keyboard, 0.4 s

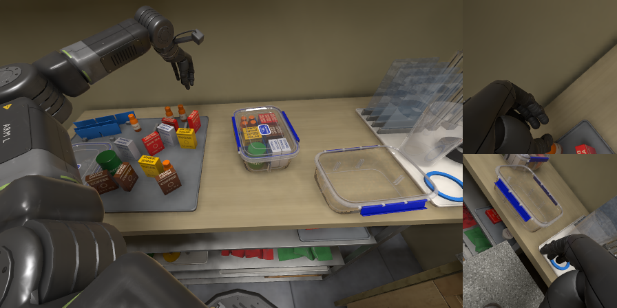R 569 320 57, 0 100 0, -44 0 90, 96, tips 15 -12 123, 21 106 124, 4 106 125, -13 107 122, -28 104 102. L -165 314 646, 1 100 -1, -12 -1 -99, 14, tips 15 -33 124, 21 -60 125, 4 -62 125, -12 -63 122, -28 -65 109. Base. Head 34 43. Camera 1341, -3 73 69, 100 4 0

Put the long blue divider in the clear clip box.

L> a105 f16 w23 q7 z3 thumb -1 6 3 index 0 -4 2 middle 0 -2 1
